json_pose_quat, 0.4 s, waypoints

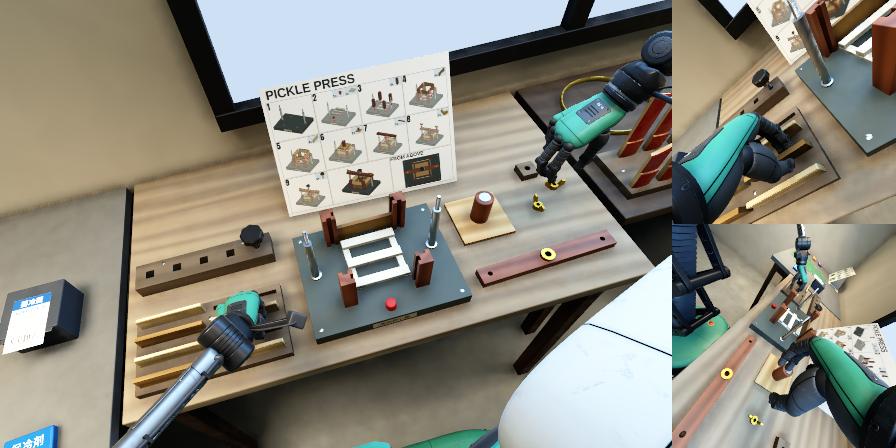R 494 -296 197, 0 0 -100, -4 100 0, 43, tips 15 18 125, 24 76 126, 6 76 126, -10 40 66, -22 39 60. L 423 322 43, -1 0 -100, -100 -1 1, 11, tips 15 -34 125, 24 -60 126, 6 -61 125, -10 -40 66, -21 -39 59. Base. Camera 70 183 796, 59 -6 -81, -24 -97 -10
{"right": {"position": [0.494, -0.296, 0.197], "rotation": [0.001, 0.021, -1.000, -0.001], "gripper": 0.043, "thumb": [0.015, 0.018, 0.125], "index": [0.024, 0.076, 0.126], "middle": [0.006, 0.076, 0.126], "ring": [-0.010, 0.040, 0.066], "little": [-0.022, 0.039, 0.060]}, "left": {"position": [0.423, 0.322, 0.043], "rotation": [0.003, 0.709, -0.705, -0.006], "gripper": 0.011, "thumb": [0.015, -0.034, 0.125], "index": [0.024, -0.060, 0.126], "middle": [0.006, -0.061, 0.125], "ring": [-0.010, -0.040, 0.066], "little": [-0.021, -0.039, 0.059]}, "base": [0.000, 0.000, 0.000]}

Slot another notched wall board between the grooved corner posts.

{"right": {"little": [-0.021, 0.039, 0.060]}, "left": {"gripper": 0.000, "thumb": [0.015, -0.035, 0.124], "index": [0.023, -0.057, 0.126], "middle": [0.006, -0.053, 0.125]}}
